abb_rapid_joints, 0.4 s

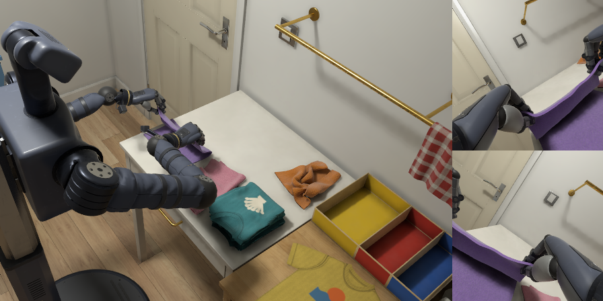R joints 61 8 -100 90 -12 -70 101, 567 114 902, 51 18 -84, 83 15 54, 0, tips 14 37 126, 20 50 125, 4 49 125, -12 47 122, -28 49 109. L joints -7 30 7 105 55 -31 -15, 548 319 900, 52 -25 -82, -83 8 -55, 0, tips 14 -37 125, 17 -50 125, 4 -49 126, -13 -47 122, -28 -49 110. Torso joints 751. Base. Camera -139 -983 2095, 45 57 -69, 82 -57 6
T_ROB_R: MoveAbsJ [60.6,7.9,-99.9,89.6,-12.5,-70.4,101.2], vmax, fine, tool0;
T_ROB_R: g_MoveTo 0.0;
T_ROB_R: Set_thumb [14.3,37.3,125.9];
T_ROB_R: Set_index [19.6,50.1,125.4];
T_ROB_R: Set_middle [4.3,48.9,125.0];
T_ROB_R: Set_ring [-12.2,47.1,121.8];
T_ROB_R: Set_little [-27.5,49.0,109.2];
T_ROB_L: MoveAbsJ [-7.0,29.9,6.6,105.3,55.2,-31.2,-15.4], vmax, fine, tool0;
T_ROB_L: g_MoveTo 0.0;
T_ROB_L: Set_thumb [14.4,-36.6,125.5];
T_ROB_L: Set_index [17.3,-49.9,125.2];
T_ROB_L: Set_middle [3.6,-49.1,125.7];
T_ROB_L: Set_ring [-12.8,-46.9,121.8];
T_ROB_L: Set_little [-28.0,-49.3,109.6];
Set_torso [751.1];
Set_base [0.0,0.0,0.0];

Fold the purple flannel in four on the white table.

T_ROB_R: MoveAbsJ [55.4,7.3,-105.2,86.8,-28.3,-72.8,109.6], vmax, fine, tool0;
T_ROB_R: Set_thumb [17.3,66.7,113.2];
T_ROB_R: Set_index [19.5,35.6,118.6];
T_ROB_R: Set_middle [4.8,43.1,122.0];
T_ROB_R: Set_ring [-12.2,47.3,121.7];
T_ROB_R: Set_little [-27.7,49.3,109.2];
T_ROB_L: MoveAbsJ [-13.5,37.5,-3.2,102.1,74.3,-6.3,-32.5], vmax, fine, tool0;
T_ROB_L: Set_thumb [17.9,-65.4,113.6];
T_ROB_L: Set_index [19.6,-34.2,119.2];
T_ROB_L: Set_middle [4.6,-41.8,122.0];
T_ROB_L: Set_ring [-12.8,-47.2,121.8];
T_ROB_L: Set_little [-27.8,-49.8,109.5];
